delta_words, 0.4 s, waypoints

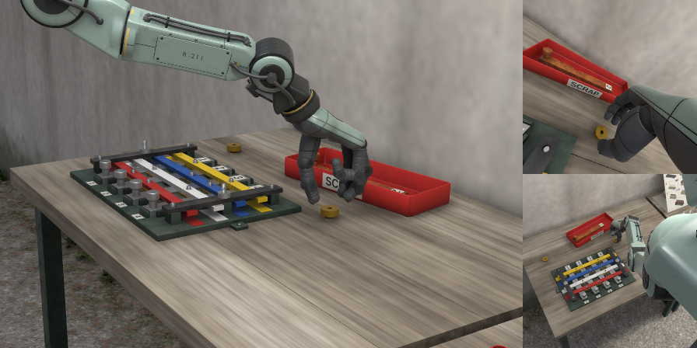R 123 465 1391, 0 100 0, 92 0 40, 41, tips 20 26 148, 31 86 150, 8 87 150, -13 49 80. Base. Camera 501, 0 30 95, 100 -1 0

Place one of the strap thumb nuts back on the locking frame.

R left 1 up 1 away 1 tipaway 0 open 1t500500500m500500500r500500500 B500500500
